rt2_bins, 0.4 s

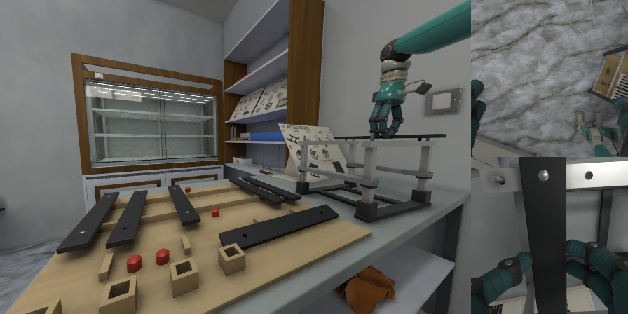R 193 -756 205, 3 -1 -100, 42 91 1, 31, tips 0 -25 145, 12 23 146, -12 23 146. L 510 464 355, 26 0 -97, -1 -100 0, 126, tips 0 75 145, 12 -74 147, -12 -74 147. Base. Head -46 6. Camera 169 -66 185, 69 -71 -10, -72 -70 0

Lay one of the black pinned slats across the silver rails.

0 128 128 120 128 128 128 222 128 128 128 128 128 128 128 128 128 128 128 128 128 128 128 0 128 128 128 128 128 128 128 128 128 128 128 128 128 128
